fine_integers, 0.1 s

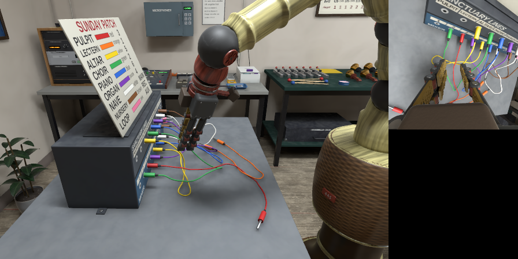R 738 -37 183, 16 -40 -90, -4 -92 40, 32. Base. Camera 895 552 494, -27 -87 -42, -95 30 -1
73843,-3668,18318,27224,-128,2317,3164,0,0,0

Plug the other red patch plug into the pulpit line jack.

70066,-133,16416,28223,2280,2658,3163,21,-4,-4
